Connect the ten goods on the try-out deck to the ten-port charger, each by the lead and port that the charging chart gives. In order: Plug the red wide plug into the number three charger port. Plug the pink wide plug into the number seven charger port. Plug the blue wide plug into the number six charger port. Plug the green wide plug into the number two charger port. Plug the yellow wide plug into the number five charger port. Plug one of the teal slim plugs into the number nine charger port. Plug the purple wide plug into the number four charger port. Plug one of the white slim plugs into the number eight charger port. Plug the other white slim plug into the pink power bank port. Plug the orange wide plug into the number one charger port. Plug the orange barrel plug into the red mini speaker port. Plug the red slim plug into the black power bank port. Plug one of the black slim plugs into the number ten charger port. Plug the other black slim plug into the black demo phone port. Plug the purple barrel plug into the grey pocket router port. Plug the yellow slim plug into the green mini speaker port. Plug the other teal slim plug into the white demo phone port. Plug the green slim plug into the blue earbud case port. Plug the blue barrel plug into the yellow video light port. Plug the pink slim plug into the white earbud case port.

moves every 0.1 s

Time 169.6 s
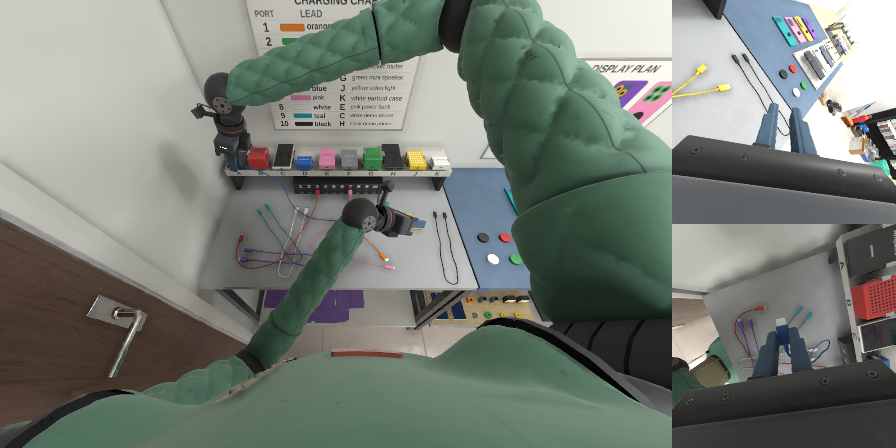C555 R424619385475597502508500600015e557527377 L558640348584545530550454427016e443680257 E491554

L450523483517475496500e469515410
L445523492516474505500e474507425
L441526504512474513500e492503439
L441529516505475519500e512500459
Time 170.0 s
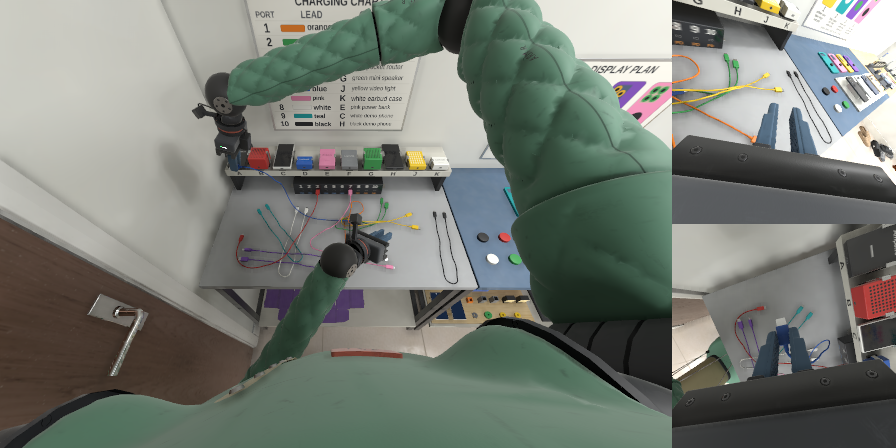C555 R424619386475597502508500600015e558527378 L535650348562543566578474443016e434684224 E491554

L442534524496475523500
L448534524489477522500
L454532519485480519500
L461527510483483516500
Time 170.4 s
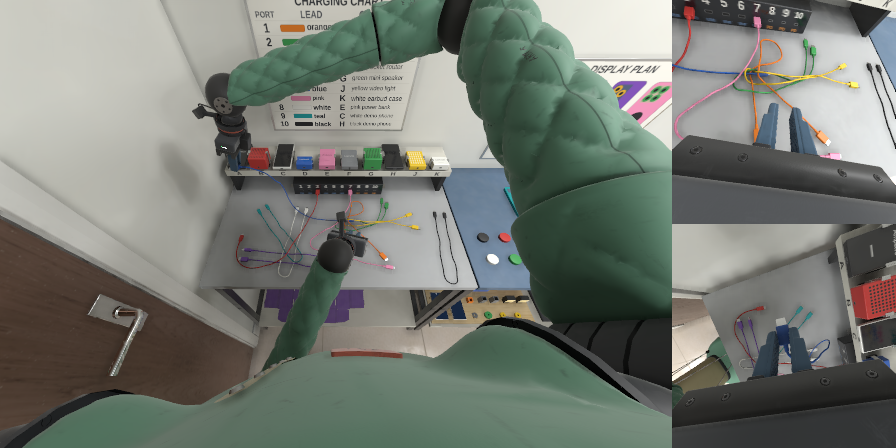C555 R424619386475597502508500600015e557528378 L513664356525567570596493472016e444684218 E491554

L468520502482486513500
L480512498486490508500
L493504498
hold
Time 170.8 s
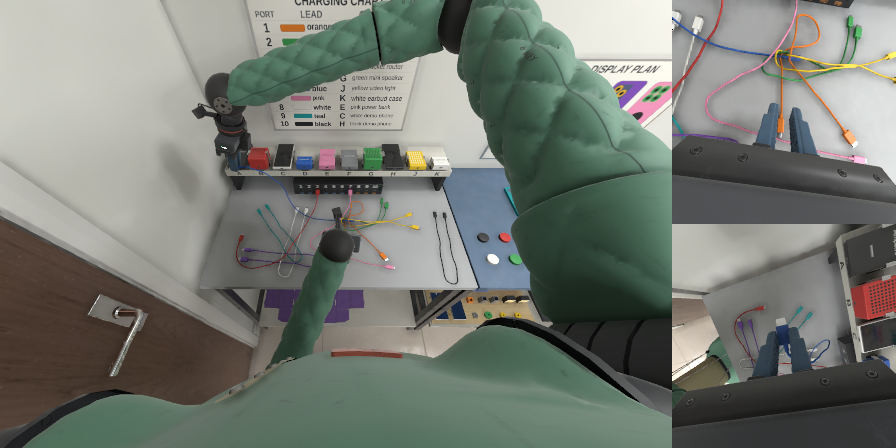C555 R424619386475597502508500600015e557527378 L506669356511579561599499483016e451684222 E491554

L499498499
R499500499
R496510499500500501500
R492523498
